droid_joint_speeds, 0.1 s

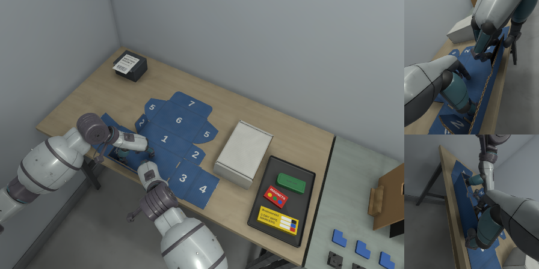R joints 45 34 -62 113 21 -55 14, 591 35 51, 28 -1 -96, 60 79 17, 24, tips 21 28 134, 25 90 135, 9 54 93. L joints 28 22 -16 100 43 -74 -26, 651 152 22, 0 0 -100, -69 73 -1, 55, tips 22 -5 153, 21 -108 154, 8 -54 91. Torso joints 543. Base. Camera 284 -232 987, 52 18 -84, 45 -89 8

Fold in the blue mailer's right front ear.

[-0.38, -0.23, 0.28, 0.09, -0.92, -0.40, 0.95, 0.68, -0.005, -0.019, 0.008, -0.014, 0.022, 0.013, 0.000, 0.000, 0.000, -0.03, 0.00, 0.02, -0.02, 0.02, 0.06, -0.05, 0.56, 0.000, 0.000, 0.000, 0.000, 0.000, 0.000, 0.000, 0.000, 0.000, 0.005, 0.000, 0.000, 0.00]
